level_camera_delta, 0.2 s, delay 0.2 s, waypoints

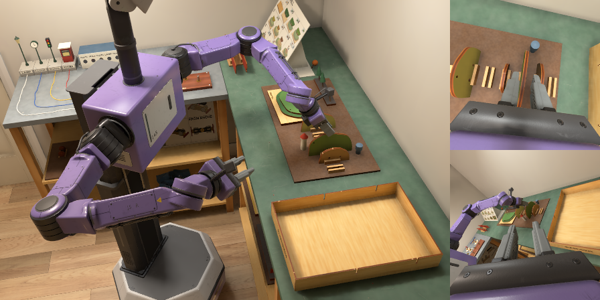R 0 838 864, 63 30 71, 59 40 -70, 30. L 313 1075 1284, 57 82 8, 13 0 -99, 24. Base. Camera 2053, -4 67 74, 100 6 0

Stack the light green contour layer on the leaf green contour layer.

R500500500499500500500 L516522504500500500500
